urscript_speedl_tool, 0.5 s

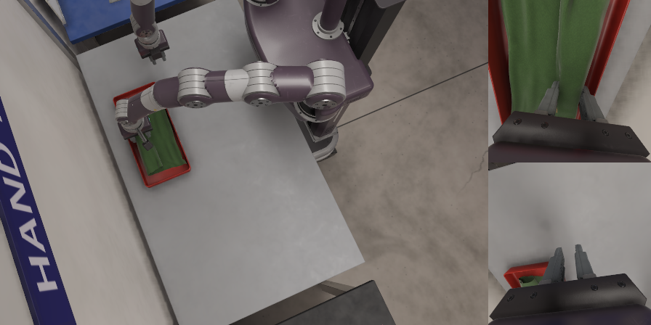R -307 1386 675, -1 100 0, 92 1 39, 24. L -366 1439 417, -7 100 -3, -92 -8 -38, 40. Base. Camera 1462, -1 98 22, 100 1 0

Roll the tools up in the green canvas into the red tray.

speedl(in_tool([0.000, 0.000, 0.000, 0.00, 0.00, 0.00]), a=5) # right
rq_move(191) # right
speedl(in_tool([0.000, -0.001, 0.002, 0.00, 0.00, 0.00]), a=5) # left
rq_move(117) # left
set_base([0.000, 0.000, 0.000])
